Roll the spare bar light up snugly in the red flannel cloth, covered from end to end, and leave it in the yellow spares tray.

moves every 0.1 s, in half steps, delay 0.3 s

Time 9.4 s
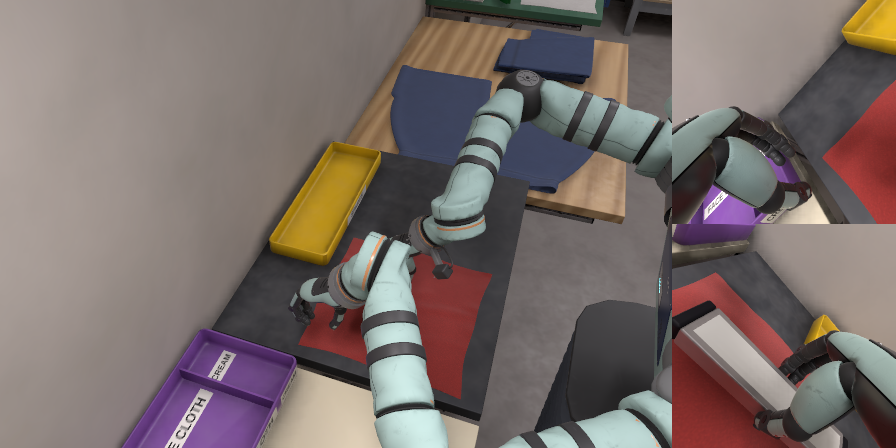C543 R520698420500600500407500536034t512515604i517561605m503562605e580637475 L489687391500600500593500463029t513481604i518440605m504439605e526657310

R504502502500500500500
hold
hold
hold
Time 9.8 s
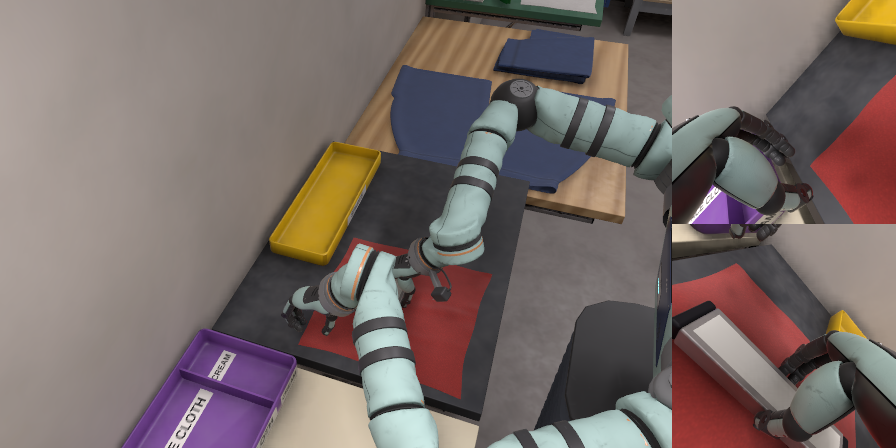C543 R520706417500600500407500536034t512515604i517561605m503562605e578639471 L486695394500600500593500463030t513482604i518440605m504439605e526662314

hold
L504494500
hold
L504494500
hold
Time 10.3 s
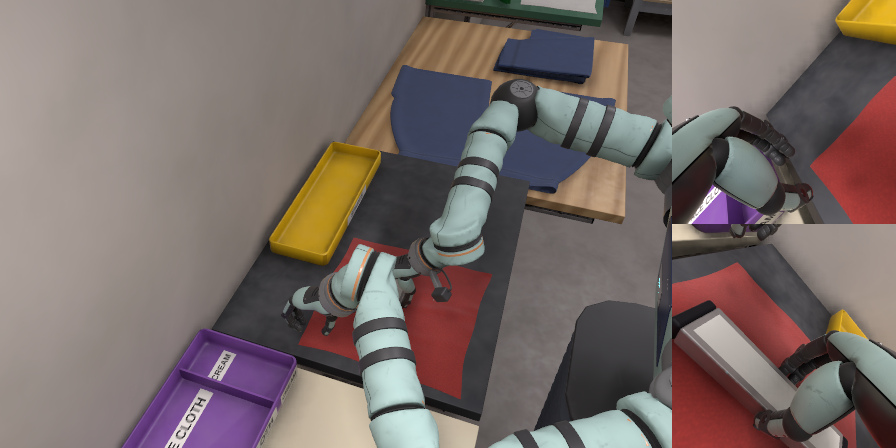C543 R520706417500600500407500536034t512515604i517561605m503562605e578639471 L486695394500600500593500463030t513482604i518440605m504439605e526662313

hold
Rt502521495i500487497m501492498
Rt500507499i500495499m500497499
Rt500499500i500501500m500501500
Rt500499500i500501500
Rt500499500i500502500m500502500
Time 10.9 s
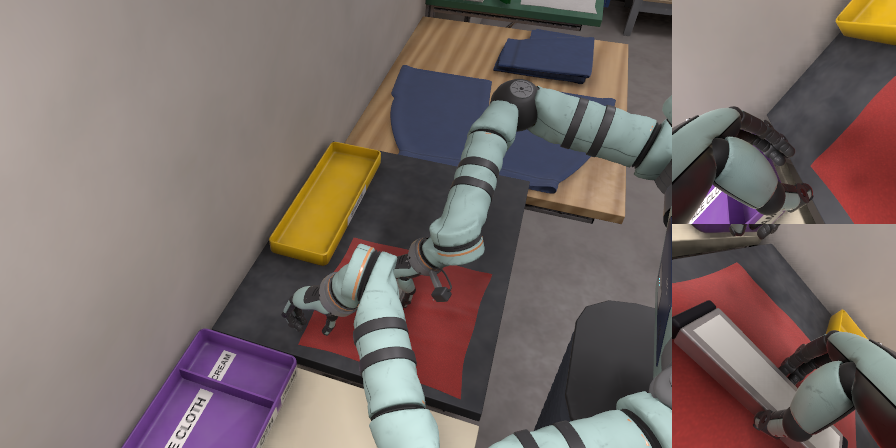C543 R520706417500600500407500536034t512515604i517561605m503562605e578639471 L486694394500600500593500463030t513482604i518440605m504439605e526662313

Rt500499500i500502500m500503500
Rt500495500i500506500m500506500
Ri500505500
Rt500498500m500503500
